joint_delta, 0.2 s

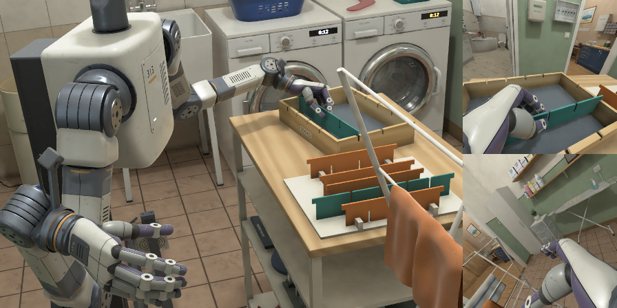R joints -5 16 88 137 72 -87 54, 291 -527 349, 89 36 -27, 38 -92 4, 96, tips 15 -12 123, 21 106 124, 4 106 125, -13 107 122, -28 104 102. L joints -9 40 41 72 90 -62 -17, 450 608 71, 41 -57 -71, -88 -45 -15, 0, tips 15 -40 124, 21 -55 125, 4 -53 125, -12 -50 122, -28 -52 109. Torso joints 790. Base. Camera 536 -1231 851, -19 88 -44, 98 17 -8

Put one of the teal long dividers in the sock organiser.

L505496496487501502487500t499489496i499508497m500502499r500501499l500499500 B500500500
